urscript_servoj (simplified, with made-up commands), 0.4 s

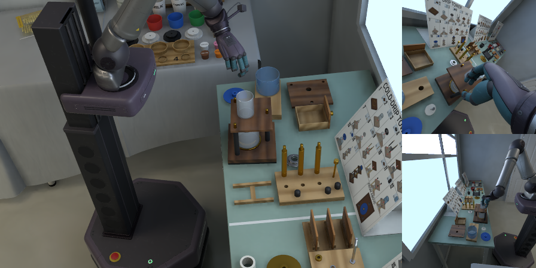R joints -7 35 41 116 107 -69 -37, 436 157 263, 6 -5 -100, 65 -76 8, 24, tips 15 27 124, 24 66 125, 7 66 125, -10 40 66, -22 40 60. Torso joints 784. Base. Camera 726 -1293 1490, -21 66 -72, 97 20 -10
servoj([-0.1264, 0.6166, 0.7160, 2.0299, 1.8614, -1.2128, -0.6460])
rq_move(191)
set_thumb([0.015, 0.027, 0.124])
set_index([0.024, 0.066, 0.125])
set_middle([0.007, 0.066, 0.125])
set_ring([-0.010, 0.040, 0.066])
set_little([-0.022, 0.040, 0.060])
set_torso([0.784])
set_base([0.000, 0.000, 0.0000])

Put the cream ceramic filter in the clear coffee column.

servoj([-0.3459, 0.9238, 0.5918, 1.9855, 1.6139, -1.2299, -0.3884])
rq_move(192)
set_middle([0.007, 0.067, 0.125])
set_base([0.000, 0.000, 0.0001])
